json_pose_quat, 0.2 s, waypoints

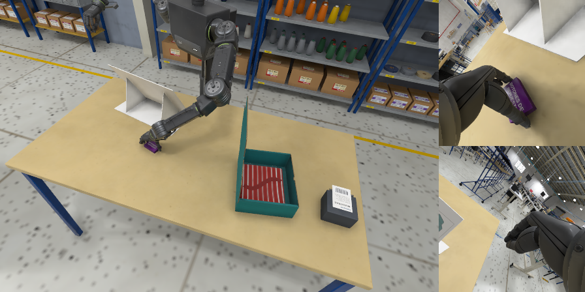R 403 -418 385, 29 11 -95, 89 33 31, 0, tips 9 35 104, 18 40 105, 3 43 106, -11 42 102, -23 44 92. L 515 145 16, 0 -3 -100, -12 99 -2, 81, tips 13 11 103, 17 -83 106, 4 -90 105, -11 -92 102, -23 -86 87. Base. Camera 956 918 906, -55 -43 -72, -67 74 7
{"right": {"position": [0.403, -0.418, 0.385], "rotation": [0.090, 0.565, 0.810, 0.130], "gripper": 0.000, "thumb": [0.009, 0.035, 0.104], "index": [0.018, 0.040, 0.105], "middle": [0.003, 0.043, 0.106], "ring": [-0.011, 0.042, 0.102], "little": [-0.023, 0.044, 0.092]}, "left": {"position": [0.515, 0.145, 0.016], "rotation": [0.001, 0.061, -0.998, 0.013], "gripper": 0.081, "thumb": [0.013, 0.011, 0.103], "index": [0.017, -0.083, 0.106], "middle": [0.004, -0.090, 0.105], "ring": [-0.011, -0.092, 0.102], "little": [-0.023, -0.086, 0.087]}, "base": [0.000, 0.000, 0.000]}

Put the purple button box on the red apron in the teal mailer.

{"right": {"thumb": [0.008, 0.037, 0.103], "index": [0.018, 0.039, 0.104], "middle": [0.004, 0.040, 0.104], "ring": [-0.011, 0.043, 0.102]}, "left": {"gripper": 0.078, "thumb": [0.013, 0.007, 0.104], "middle": [0.004, -0.085, 0.105], "ring": [-0.011, -0.085, 0.102], "little": [-0.023, -0.085, 0.088]}}
